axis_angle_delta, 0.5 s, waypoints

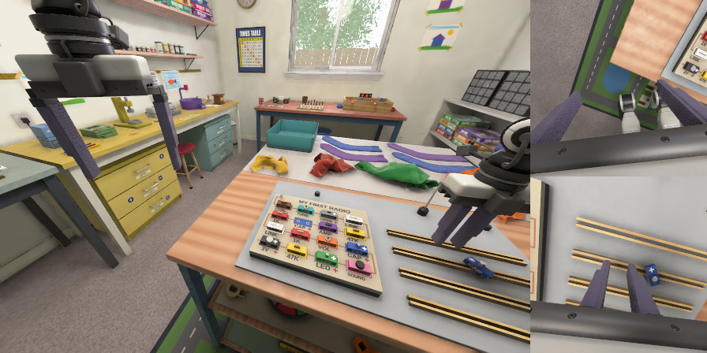R 330 -507 79, 0 1 -100, -43 -90 -1, 29. L 486 147 276, 0 0 -100, 0 -100 0, 128. Base. Camera 157 -20 430, 83 -19 -53, -22 -97 0

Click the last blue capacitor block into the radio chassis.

right position: -5.0 -5.8 -1.0; rotation: -0.01 -0.01 1.00 28.3
left position: 0.0 0.0 0.1; rotation: 0.50 -0.84 -0.19 0.1
